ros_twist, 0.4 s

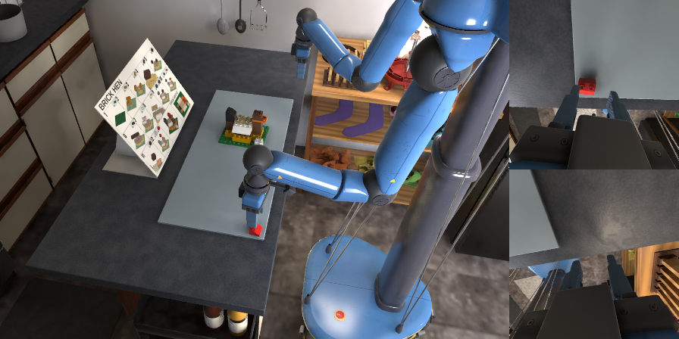R 383 -480 999, 0 -1 -100, 0 -100 1, 41. L 430 257 972, 1 -1 -100, -15 -99 1, 46. Base. Camera 310 1002 1910, 12 -70 -71, -98 -19 2

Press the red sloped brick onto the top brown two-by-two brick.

right_twist: {linear: {x: 0.000, y: 0.000, z: 0.000}, angular: {x: 0.00, y: 0.00, z: 0.00}}
right_gripper: {position: 0.041}
left_twist: {linear: {x: -0.004, y: 0.027, z: -0.016}, angular: {x: 0.01, y: 0.02, z: 0.09}}
left_gripper: {position: 0.046}
cmd_vel: {linear: {x: 0.000, y: 0.000}, angular: {z: 0.000}}
